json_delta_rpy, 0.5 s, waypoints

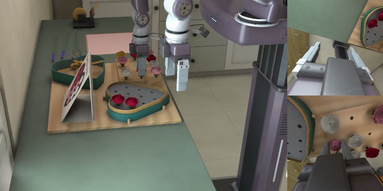R 353 -174 72, -1 0 -100, -1 -100 0, 38. L 317 251 240, -1 0 -100, 10 -100 0, 94. Base. Camera 586 1281 769, -14 -86 -48, -99 16 1

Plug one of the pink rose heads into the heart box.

{"right": {"position": {"x": 1.6, "y": 9.9, "z": 60.0}, "rotation": {"roll": 0.4, "pitch": -0.4, "yaw": 0.5}, "grip": 0.36}, "left": {"position": {"x": 0.1, "y": 0.3, "z": 0.3}, "rotation": {"roll": 0.2, "pitch": -0.5, "yaw": -0.3}}, "base": {"forward": 0.4, "left": 0.3, "turn_left": 0.0}}
